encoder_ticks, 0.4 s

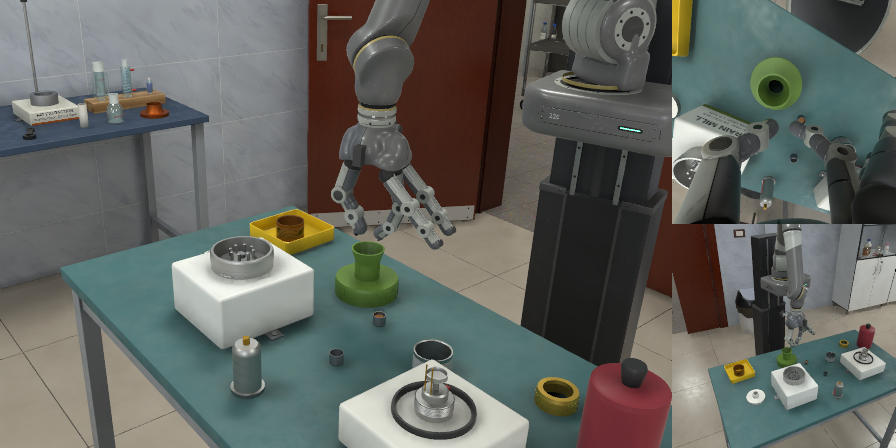R joints 36 31 5 125 -14 27 -129, 425 -228 150, 0 -1 -100, -13 99 -1, 14, tips 0 -19 176, 30 124 157, 0 17 178, -30 125 157. Torso joints 876. Camera 1353 362 627, -75 -53 -40, -59 81 2
2460,2405,2105,3472,1884,2354,576,14,0,-19,176,30,124,157,0,17,178,-30,125,157,876

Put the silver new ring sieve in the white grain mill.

2339,2410,2138,3474,1849,2356,568,14,0,-20,176,30,125,158,0,17,178,-30,125,157,876
